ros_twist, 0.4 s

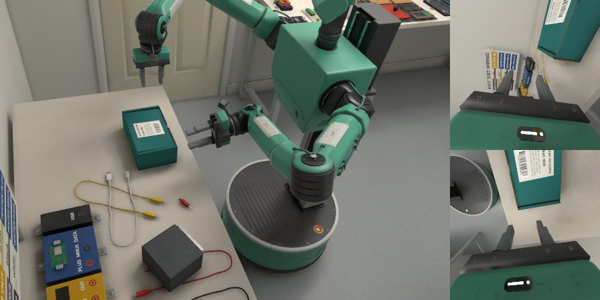R 626 -124 174, -1 0 -100, 100 3 -1, 50. L 571 149 142, 98 3 -18, -18 0 -98, 50. Base. Camera 880 972 979, -33 -63 -70, -93 36 12

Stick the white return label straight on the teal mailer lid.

right_twist: {linear: {x: -0.002, y: -0.009, z: 0.002}, angular: {x: 0.00, y: 0.00, z: 0.00}}
right_gripper: {position: 0.050}
left_twist: {linear: {x: 0.000, y: 0.000, z: 0.000}, angular: {x: 0.00, y: 0.00, z: 0.00}}
left_gripper: {position: 0.050}
cmd_vel: {linear: {x: 0.000, y: 0.000}, angular: {z: 0.000}}
